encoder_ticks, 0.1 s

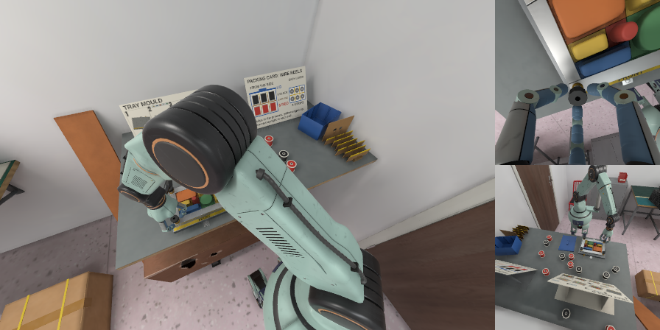R joints -41 35 100 -8 41 -169, 370 339 889, 0 -1 -100, -81 -58 1, 35, tips 0 -25 147, 22 13 147, -22 13 147. Torso joints 278. Base. Head -25 52. Camera 41 178 1521, 56 -26 -79, -42 -91 0
1579,2444,3182,1954,2509,131,35,0,-25,147,22,13,147,-22,13,147,278,0,0,2048,1764,2639

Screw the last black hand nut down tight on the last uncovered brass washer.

1579,2443,3188,1955,2502,135,26,0,-21,146,18,11,146,-19,11,146,278,0,0,2048,1764,2638
